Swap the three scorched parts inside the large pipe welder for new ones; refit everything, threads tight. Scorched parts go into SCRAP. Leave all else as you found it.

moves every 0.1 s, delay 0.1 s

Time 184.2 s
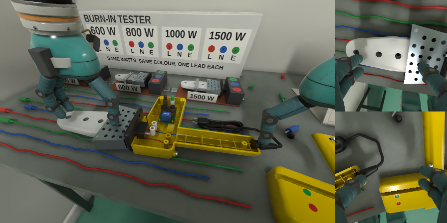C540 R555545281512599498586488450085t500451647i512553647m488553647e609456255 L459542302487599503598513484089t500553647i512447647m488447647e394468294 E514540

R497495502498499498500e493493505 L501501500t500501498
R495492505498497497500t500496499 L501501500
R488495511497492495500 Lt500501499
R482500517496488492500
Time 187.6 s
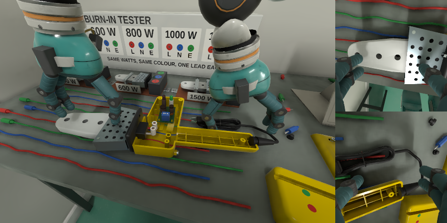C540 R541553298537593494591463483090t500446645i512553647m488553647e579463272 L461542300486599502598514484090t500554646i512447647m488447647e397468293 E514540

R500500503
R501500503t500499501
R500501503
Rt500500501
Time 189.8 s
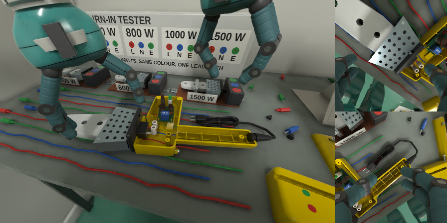C540 R528522305525597496570480432031t500472646i512519647m488520647e576446271 L474537295517599501581486556109t500564646i512438647m488437647e391470289 E514540

R492496505504517504500t500505499i500495499m500496499 L513502496496483493500
R493498505504517504500t500517493i500484494m500485494 L513501497496483493500
R492499504504517504500t500504499i500497499m500497499 L513501497495484493500
R492499504504518504500t500515494i500491496m500490496 L513501497495484493500e500505500
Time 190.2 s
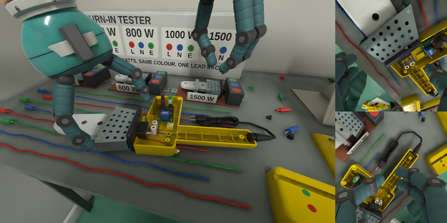C540 R524520307518598497547489413003t500488642i512508644m488508644e576446271 L481538293528596500560482578109t500564646i512438647m488437647e390473288 E514540

R492500505504518503500t500496503i500506503m500506503 L514501499494484493500e501505500
R492500505503517504500 L515502500494484493500
R492499505503517504500t500493504 L516504501494484493500
R493501505502518504500 L517507501493485493500
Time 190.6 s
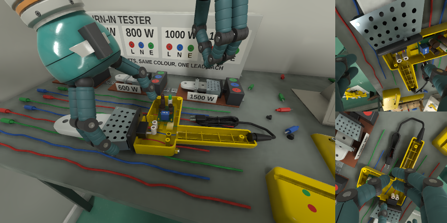C540 R520520309512599499526495403009t500486645i512512646m488512646e575446272 L487538293537593500540484590109t500564646i512438647m488437647e391477288 E514540

R492500505502518504500 L518507502492485493500
R491500505502517504500i500501500m500501500 L518507503493485494500
R490499506502517504500 L517506503493486494500
R491499506502518504500 L512504503494490495500
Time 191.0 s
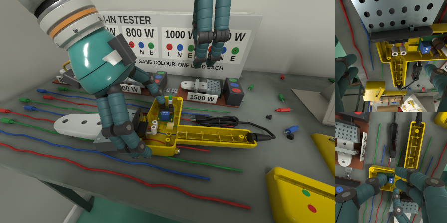C540 R516520312506600499495500400013t500484646i512514647m488514647e574447272 L496541294548588499514493599109t500564646i512438647m488437647e394484288 E514540

R491500506502518504500 L507503502496494497500
R490500505501517504500 L504502501499497498500
R490500505501517505500 L502500500500499499500
R491500506501518505500
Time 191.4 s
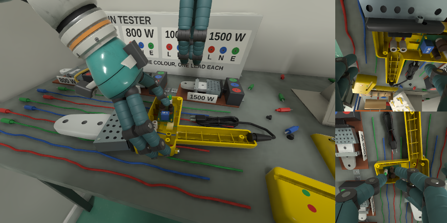C540 R512520314501600501472501404013t500484646i512514647m488514647e572448273 L498542294550586499508496600109t500564646i512438647m488437647e394486288 E514540

R491500506500518504500 L500500500
R491500505500518504500e495498501
R491499505500518505500
R491500505499517505500
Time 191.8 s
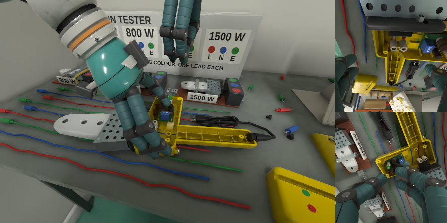C540 R507519317494600502443498418013t500484646i512514647m488514647e571447273 L498542294550586499508496600109t500564646i512438647m488437647e394486288 E514540

R491501505499517505500
R492501505499518505500
R493502505499518504500
R494503504498517504500
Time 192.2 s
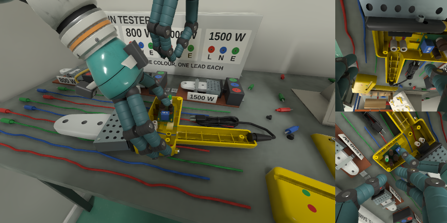C540 R504520319488599503425493434013t500484646i512514647m488514647e570449274 L498542294550586499508496600109t500564646i512438647m488437647e394486288 E514540

R494504504498517505500
R494505504498517505500
R494510504498515504500
R492526505499509503500
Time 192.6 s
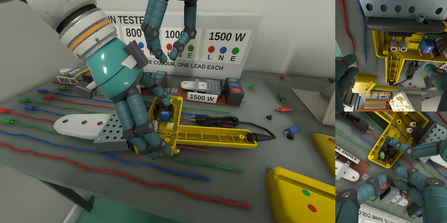C540 R501523321482598504411485458013t500484646i512514647m488514647e569451274 L498542294550586499508496600109t500564646i512438647m488437647e395486288 E514540

R491541504
R494540503
R497529502
R499516500
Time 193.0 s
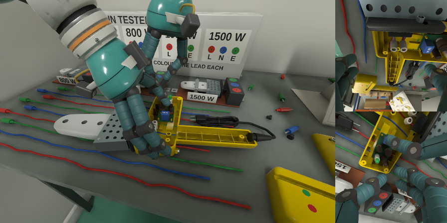C540 R498539322481598504410484460013t500485646i512514647m488514647e565460276 L498542294550586499508496600109t500564646i512438647m488437647e395486288 E514540

hold
hold
hold
hold
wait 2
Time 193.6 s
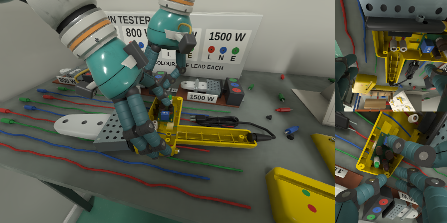C540 R498540322481598504410484460013t500485646i512514647m488514647e565461276 L498542294550586499508496600109t500564646i512438647m488437647e394486288 E514540

R501499501 L500499500
hold
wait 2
L498509500
L497517501
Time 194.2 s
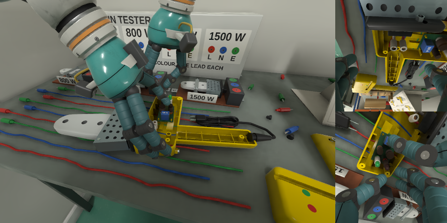C540 R498540323481598504410484460013t500485646i512514647m488514647e565461276 L498542295551586499508496600109t500564646i512438647m488437647e394487288 E514540

L497519501500501501500
R500501500 L497517501e500505499
R501505501 L498514500501500500500e499504498
R501510502 L497512499
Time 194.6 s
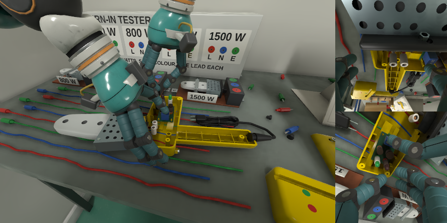C540 R498540323481598504410484460013t500485646i512514647m488514647e565462276 L497549295550586500509495599109t500564645i512438647m488437647e394489287 E514540

R501512503 L496515498
R502511503 L496517498
R502506503 L496516500
hold
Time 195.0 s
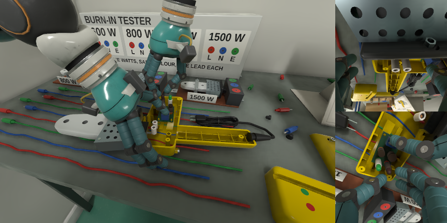C540 R499545323481598504410484460013t500485646i512514647m488514647e565465276 L497551294552585504510489599113t500567644i512438647m488437647e393491286 E514540

R500500502 L496514501t500496502
Lt500495502
Lt500494502
hold
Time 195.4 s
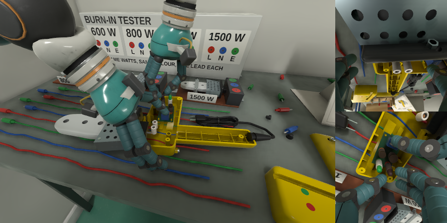C540 R499545323481598504410484460013t500485646i512514647m488514647e565465276 L497551294552585505510488599113t500567644i512438647m488437647e393491286 E514540

R500499503 Lt500493503
R500499504 Lt500492503
hold
Lt500492503
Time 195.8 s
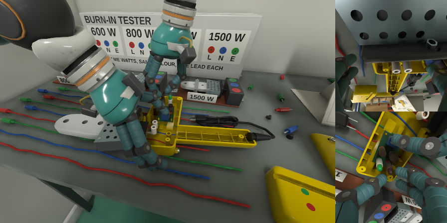C540 R499545324481598504410484460013t500485646i512514647m488514647e564465276 L497551295552585505510488599112t500566645i512438647m488437647e393491286 E514540

Lt500491503
hold
R501501502 Lt500491502
R501504502499500500500 Lt500490502
R501506502
R500507502
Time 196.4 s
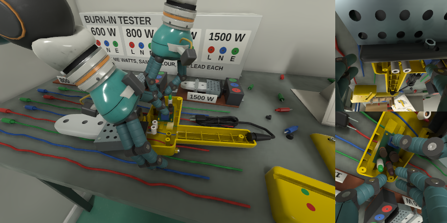C540 R499546324481598503410484460013t500485646i512514647m488514647e564466276 L497551295552585506510488599111t500565645i512438647m488437647e393491286 E514540

R499506502 Lt500490502
R499506501
R500506501
R500507501
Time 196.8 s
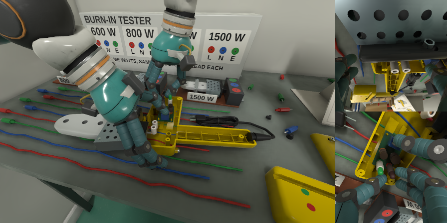C540 R499549324481598503410484460013t500485646i512514647m488514647e563467276 L497551295552585506510488599110t500565645i512438647m488437647e393491286 E514540

R500506502 Lt500490502
hold
hold
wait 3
R500501501 Lt500490503
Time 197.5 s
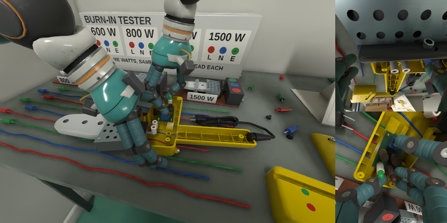C540 R499550324481598504410484460013t500485646i512514647m488514647e563468276 L497551295552585506510488599110t500564646i512438647m488437647e393491286 E514540

hold
Lt500489503
hold
Lt500489502
Rt500504500i500496500m500496500
Rt500505500i500495500m500494500
Rt500505500i500495500
Rt500506500i500500499m500494500
Rt500501500m500494500
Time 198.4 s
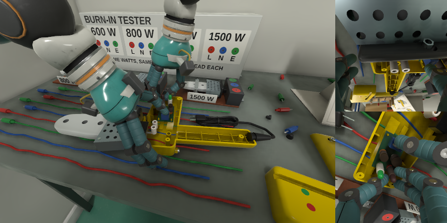C540 R499550324481598503410484460005t500489646i512513647m488509647e563468276 L497551295552585506510488599110t500564646i512438647m488437647e393491286 E514540

Rt500506497i500493497m500496498
Rt500511494i500487496m500493496
Rt500514493i500485495m500492495
hold
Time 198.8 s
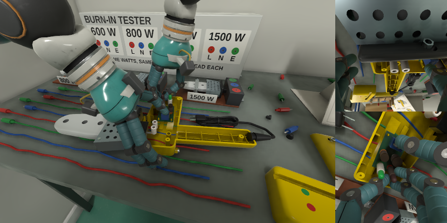C540 R499550324481598504410484460000t500491645i512512647m488503645e563468276 L497551295552585506510488599110t500564646i512438647m488437647e393491286 E514540

Ri500485494
Rt500513493m500496498
Rt500514493i500484494
Rm500496498
hold
R499499501t500515492m500495497
R499498501i500484493m500495498
R498496502 Lt500490502
R498495502
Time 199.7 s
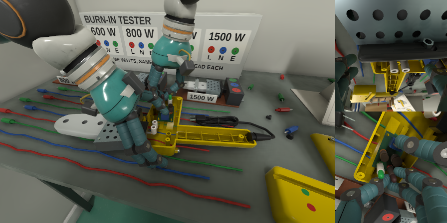C540 R499550324481598503410484460000t500491645i512512647m488500643e563468276 L497551295552585506510488599110t500564646i512438647m488437647e393491286 E514540

hold
R499496502500500500500
Lt500491502
hold
Rt500517491i500481492m500494497
R498495502t500524486i500476488m500489493
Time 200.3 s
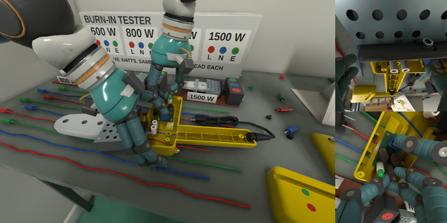C540 R499550324481598503410484460000t500491645i512512647m488499643e563468276 L497551295552585505510488599109t500564646i512438647m488437647e393491286 E514540

R498494502t500525485i500475487m500488493
R499494502i500474487 Lt500492502
R500500501t500523486i500473486
hold
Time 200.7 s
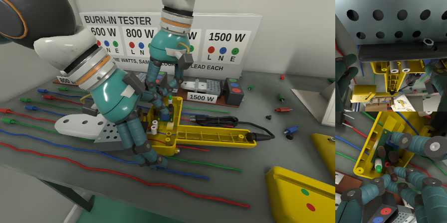C540 R498547325481598503410484460000t500493644i512512648m488498642e562467276 L497551295552585505510488599110t500565645i512438647m488437647e393491286 E514540

hold
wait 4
R501501501
hold
hold
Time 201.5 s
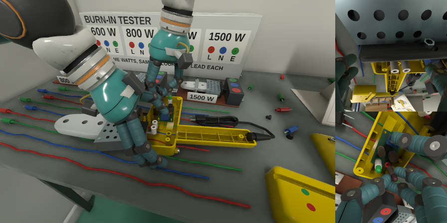C540 R498547324481598503410484460000t500493644i512512648m488498642e563467276 L497551295552585505510488599110t500565645i512438647m488437647e393491286 E514540

hold
R502499500t500520489i500475487m500491495
R503496499t500516492i500479490m500494497
R502492500t500513494i500481491m500497498
R500489501t500511495i500483492m500498499
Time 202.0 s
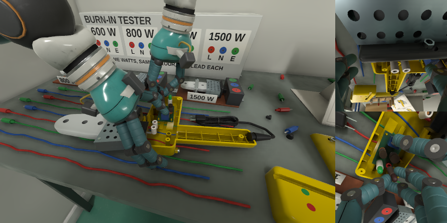C540 R499545324481598503410484460000t500493644i512512648m488498643e564465276 L497551295552585505510488599110t500565645i512438647m488437647e393491286 E514540

R500488501t500510496i500484493m500499500
R500488501t500509496i500485493m500499500
R500488501t500508497
R500489501t500508497i500486494m500499500
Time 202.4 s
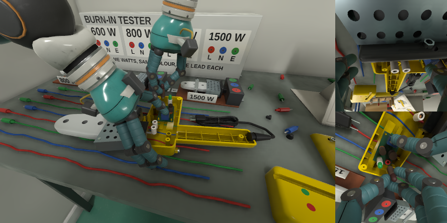C540 R499540324481598504410484460000t500492645i512512648m488499643e565462276 L497551295552585505510488599110t500565645i512438647m488437647e393491286 E514540

Rm500500499
R500499502t500508497
Rm500501500
Rt500507497
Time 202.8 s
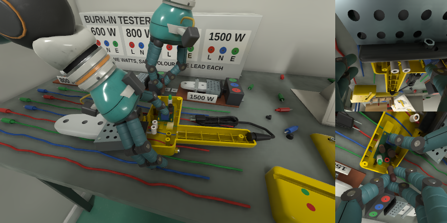C540 R499538324481598503410484460000t500491645i512512648m488500643e565461276 L497551295552585505510488599110t500565645i512438647m488437647e393491286 E514540

R500500501 L497513499
R503492500 L498509499
R508483498501502500500 L499503500
R520479492503505501500 L499495500
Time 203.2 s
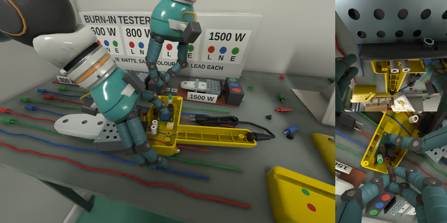C540 R501534323481598504409484461000t500491645i512512648m488501644e568458275 L497550295551586504509490599109t500564646i512438647m488437647e393490286 E514540

R533478485505508503500 L500485500494500502500t500492502
R540478480506510504500 L500470504498503505500t500495501
R542477479506510504500 L500459508501506508500t500504499
R542479479506510504500 L499458510502508510500t500507498e514466516
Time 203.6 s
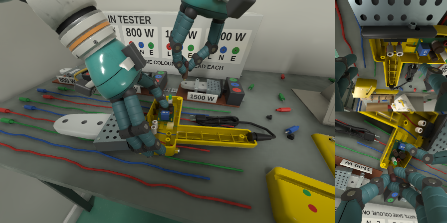C540 R519522314478596518405483474000t500491645i512512648m488501644e590447266 L496536297543590500516492598104t500558647i512437647m488437647e396482290 E514540

R542479480506510504500 L498464512503510511500t500507498e517468516
R542478480505510504500e543481462 L499479511504512512500
R542479479505510505500e541485458 L500494509504512513500
R542478480505510505500e539489454 L499499510504512513500
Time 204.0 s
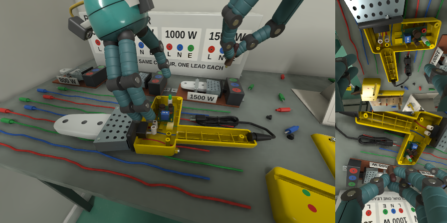C540 R538512306475592531403478488000t500491645i512512648m488501644e609439249 L495528302526597500534491594109t500564646i512437647m488437647e404471297 E514540

R542478480505510505500e536492450 L499501511503513513500
R542478480506509506500e532495446 L499502512502513513500
R540479481505509506500e528497445 L499502512502513513500
R533484485504507505500e519498454 L498502511501511512500
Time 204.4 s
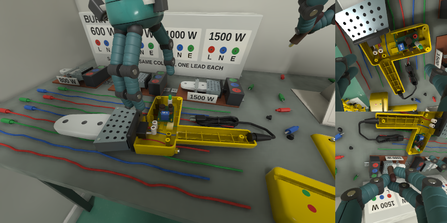C540 R556502297473586543405470499000t500491645i512512648m488501644e624436225 L494528307507600500553497585109t500564646i512437647m488437647e415468301 E514540

R523488489503505503500e512499466 L498500510501509509500
R512494494501503501500 L499501506501505505500
hold
R500501501 L500501500500500500500
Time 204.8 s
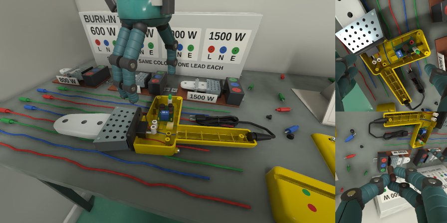C540 R560499295473585546405468502000t500491645i512512648m488501644e627436216 L493528309500600500558500581109t500564646i512437647m488437647e420467302 E514540

hold
hold
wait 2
R500501499
hold
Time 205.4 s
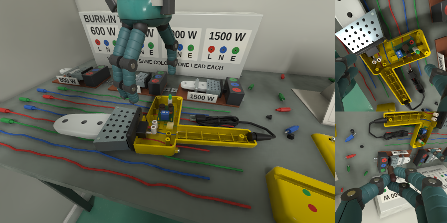C540 R560499295473585545405468502000t500491645i512512648m488501644e627436216 L493528309500600500558500581109t500564646i512437647m488437647e419467302 E514540

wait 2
B500499500
B500497500
B500493500
L501500500 B500489500
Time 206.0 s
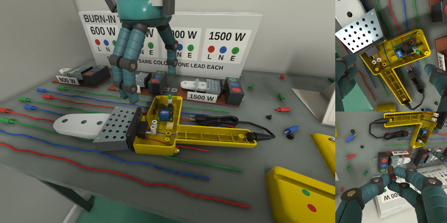C540 R561499295473585545405468502000t500491645i512512648m488501644e628436215 L494528309500600500558500581109t500564646i512437647m488437647e421467302 E514540

B500485500
B500482500
B500479499
B500476499
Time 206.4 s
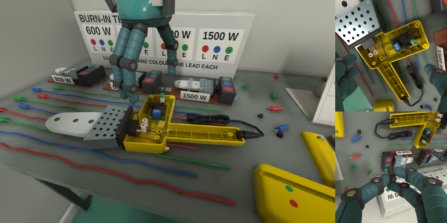C540 R560497294472585545405468501000t500491645i512512648m488501644e629433216 L493525307500600500557500582109t500564646i512437647m488437647e421464299 E514540

B500473500
B500471500
B500469500
R500500500 B500467499
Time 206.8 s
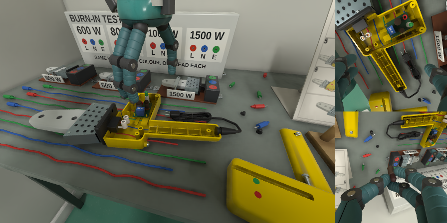C541 R561494292473585546405468503000t500491645i512512648m488501644e629430212 L495522307500600500559500580109t500564646i512437647m488437647e422461301 E514540

B500465499
B500463500
B500463500
B500462500
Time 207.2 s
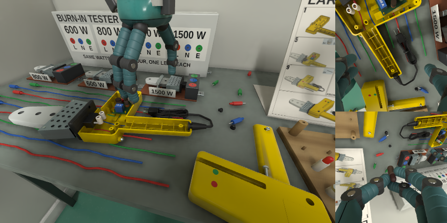C540 R563498295472585545405468501000t500491645i512512648m488501644e633435216 L496526308500600500558500582109t500564646i512437647m488437647e425466300 E514540

B500462499
B500463499
B500463500
B500464500
